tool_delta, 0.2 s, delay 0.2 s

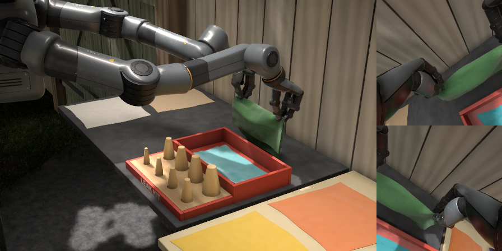R 279 563 1365, 0 100 1, 87 0 50, 0, tips 17 33 123, 24 48 124, 6 46 124, -14 42 56. L 173 560 1529, 0 100 2, -86 1 -52, 0, tips 19 -44 122, 25 -59 123, 6 -50 124, -14 -43 56. Base. Camera 722, 0 40 92, 100 0 0

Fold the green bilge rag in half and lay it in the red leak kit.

R460492502500500500500t502519494i499491496m500493496r500500500 L541508501501500500500t500488495i500504499m500508496r500500500 B500500500
